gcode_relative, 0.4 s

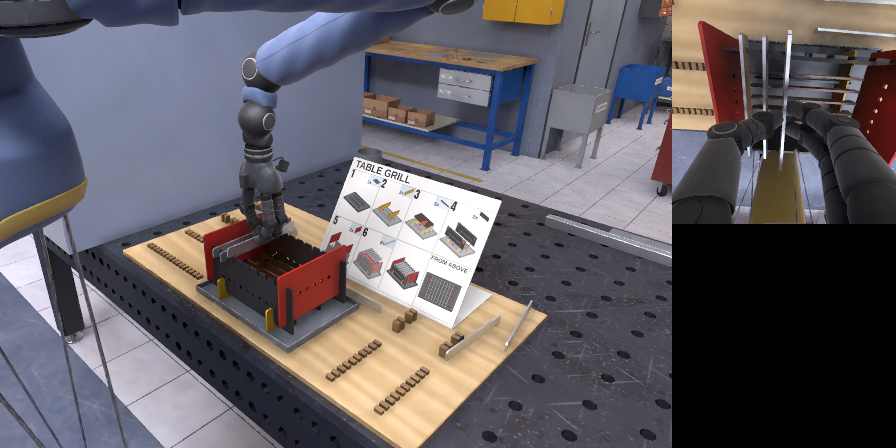R 538 -253 183, 1 1 -100, -35 -94 -1, 0, tips 0 -11 176, 15 10 178, -15 10 178. Base. Camera -388 -810 725, 83 34 -44, 38 -92 2

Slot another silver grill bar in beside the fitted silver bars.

G91 G1 X0.5 Y0.4 Z-15.7 A-0.2 B0.5 C0.0 S0.0
